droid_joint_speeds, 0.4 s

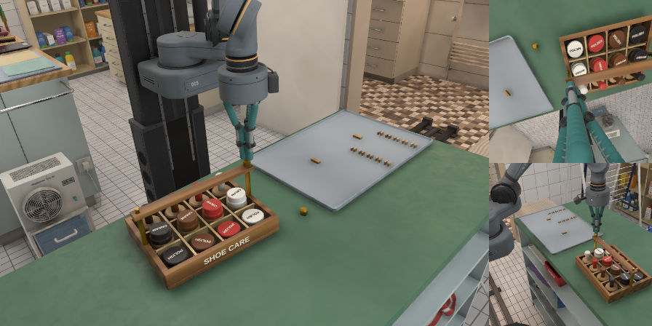R joints -27 60 30 100 -15 58 -74, 519 -133 158, 0 0 -100, 43 -90 0, 2. Torso joints 820. Base. Camera 1102 -609 602, -66 53 -53, 65 76 -5

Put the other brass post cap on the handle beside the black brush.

[0.01, -0.02, -0.02, -0.02, -0.02, 0.05, -0.01, 1.00, 0.001, 0.000, 0.000, 0.000]
